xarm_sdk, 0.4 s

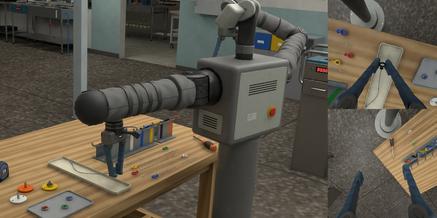R 365 -336 387, 0 1 -100, 32 95 1, 124. L 263 365 54, -7 -2 -100, -25 97 0, 16. Camera -929 1280 733, 70 -66 -28, -68 -73 6
right.set_servo_cartesian([364.8, -335.8, 387.3, 179.7, 0.0, 161.2])
right.set_gripper_position(850)
left.set_servo_cartesian([263.1, 365.4, 54.0, -179.8, -4.1, -165.7])
left.set_gripper_position(107)

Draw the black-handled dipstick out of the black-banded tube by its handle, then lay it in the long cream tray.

right.set_servo_cartesian([364.9, -335.8, 387.3, 179.8, 0.0, 161.2])
left.set_servo_cartesian([252.0, 375.0, 22.5, -179.7, -4.1, -165.0])
left.set_gripper_position(75)
